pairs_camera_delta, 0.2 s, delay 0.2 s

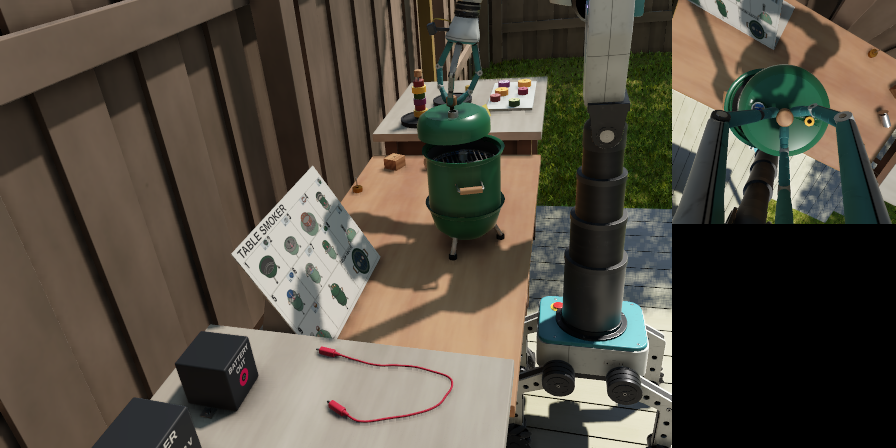R 295 -316 1484, -8 90 44, 37 -38 85, 20, tips 0 -15 198, 14 9 198, -15 9 199. Base. Camera 1578, -14 -87 -47

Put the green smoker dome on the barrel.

position x=+16 y=+20 z=-45 rotation rx=-0.8 ry=-2.2 rz=-2.0 grip=+5 thumb thumb_x=+0 thumb_y=+25 thumb_z=-11 index index_x=-33 index_y=-21 index_z=-18 middle middle_x=+35 middle_y=-21 middle_z=-19 | base forward=+0 left=+0 turn_left=+0.0
